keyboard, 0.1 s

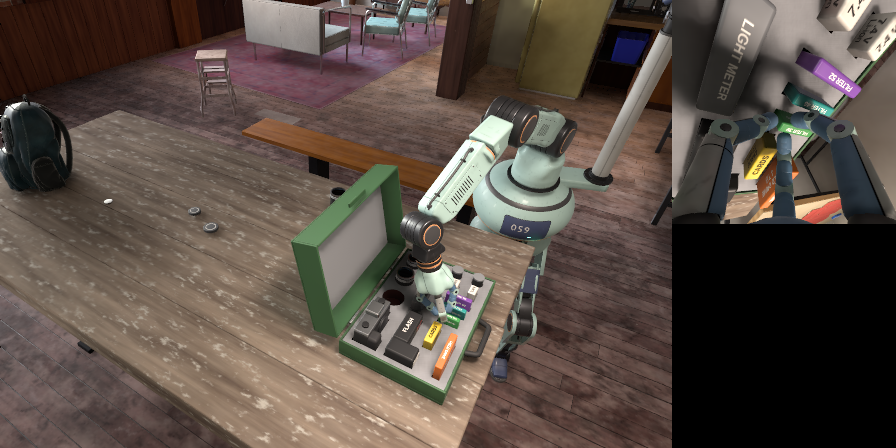R 279 844 753, 31 94 -13, 80 -33 -50, 18, tips 0 -16 146, 15 9 146, -15 9 146. Base. Camera 921, 1 60 80, 100 -1 0

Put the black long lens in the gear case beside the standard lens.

> a3 r9 w2 e1 thumb 0 -2 0 index 1 0 0
